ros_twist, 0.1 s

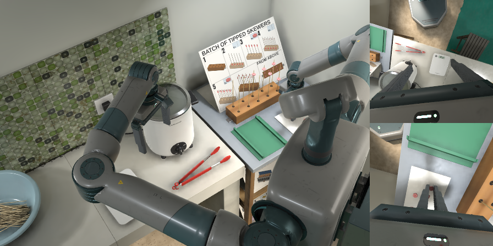R 337 -672 20, -1 0 -100, 96 -29 -1, 15. L 577 -38 411, 0 0 -100, 0 100 0, 128. Base. Camera -92 690 1518, 41 -54 -74, -85 -53 -8

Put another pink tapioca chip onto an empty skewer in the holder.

right_twist: {linear: {x: 0.004, y: -0.002, z: 0.034}, angular: {x: 0.00, y: 0.00, z: 0.00}}
right_gripper: {position: 0.010}
left_twist: {linear: {x: 0.000, y: 0.000, z: 0.000}, angular: {x: 0.00, y: 0.00, z: 0.00}}
left_gripper: {position: 0.128}
cmd_vel: {linear: {x: 0.000, y: 0.000}, angular: {z: 0.00}}
